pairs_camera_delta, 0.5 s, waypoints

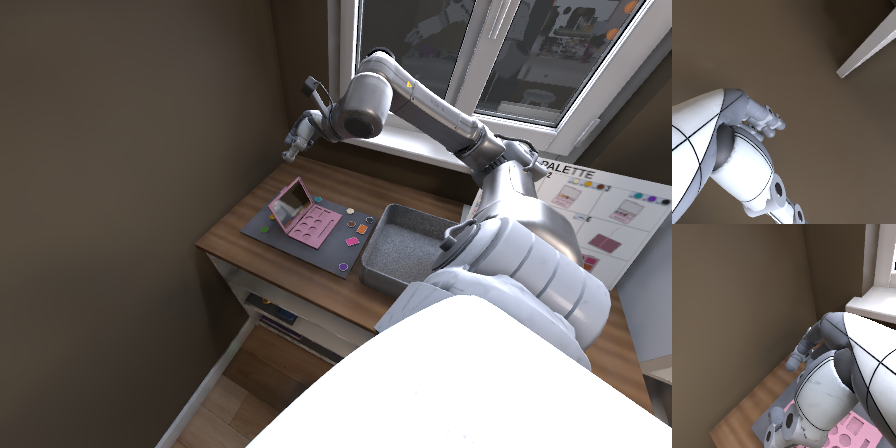R -119 -172 565, -74 50 45, -4 -70 71, 28, tips 15 20 123, 16 81 124, 7 47 80, -11 44 71. L -582 165 55, -34 -53 78, 91 -41 12, 104, tips 9 10 133, 25 -112 135, 6 -113 135, -11 -113 131. Base. Head -44 48. Camera 1450, 0 -66 -75

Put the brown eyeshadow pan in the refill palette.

R: position x=+83 y=+55 z=+67 rotation rx=-3.5 ry=+14.8 rz=-12.0 grip=-8 thumb thumb_x=+1 thumb_y=+3 thumb_z=+0 index index_x=+1 index_y=-7 index_z=+0 middle middle_x=+0 middle_y=+0 middle_z=-1 ring ring_x=+0 ring_y=+0 ring_z=+0 | L: position x=+0 y=+0 z=+0 rotation rx=+0.0 ry=-0.1 rz=+0.0 | base forward=+0 left=+0 turn_left=+0.0 | head pan=+0.1 tilt=+0.0
